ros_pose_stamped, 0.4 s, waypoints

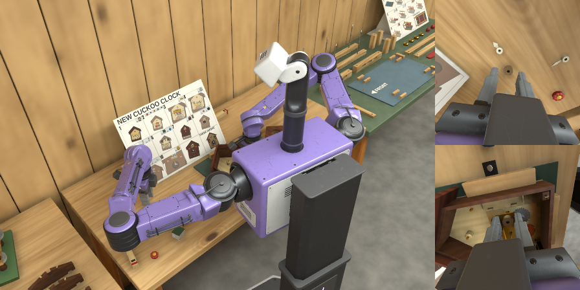R 323 -38 910, 0 0 -100, -98 -19 0, 26. L 387 381 894, 0 0 -100, -79 61 0, 34. Base. Camera -691 637 2031, 68 -35 -64, -50 -87 -5
right_pose: {position: {x: 0.3232, y: -0.0384, z: 0.9104}, orientation: {x: 0.770, y: -0.638, z: 0.000, w: 0.001}}
right_gripper: {position: 0.0257}
left_pose: {position: {x: 0.3866, y: 0.3810, z: 0.8941}, orientation: {x: -0.442, y: 0.897, z: -0.001, w: 0.001}}
left_gripper: {position: 0.0341}
base: {forward: 0.0000, left: 0.0000, turn_left: 0.000}

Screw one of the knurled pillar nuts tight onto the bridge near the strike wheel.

right_pose: {position: {x: 0.3230, y: -0.0385, z: 0.9108}, orientation: {x: 0.992, y: -0.124, z: -0.002, w: 0.000}}
base: {forward: -0.0001, left: 0.0000, turn_left: 0.000}
